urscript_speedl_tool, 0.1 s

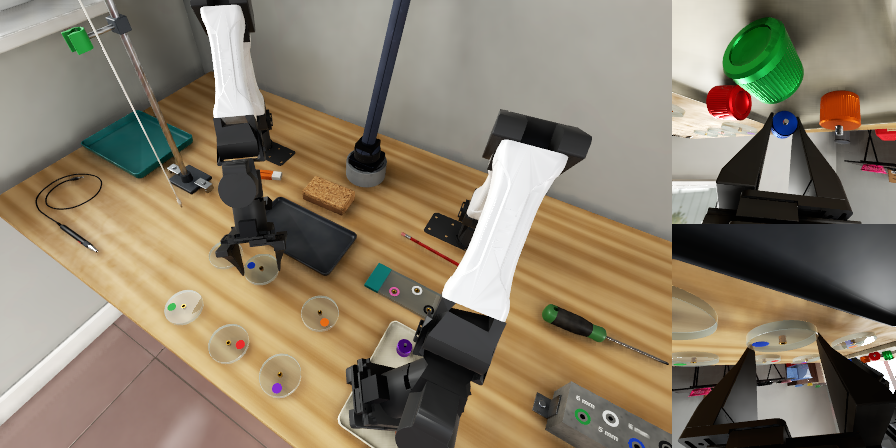R -152 608 390, 9 78 -61, 99 0 14, 68. L 49 616 131, -63 78 -3, 6 1 -100, 24. Camera 634, 0 77 64, 100 1 0

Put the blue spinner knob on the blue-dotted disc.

speedl(in_tool([0.006, -0.004, 0.007, 0.01, -0.03, 0.01]), a=5) # right
rq_move(57) # right
speedl(in_tool([0.000, 0.000, 0.000, 0.00, 0.00, 0.00]), a=5) # left
rq_move(208) # left
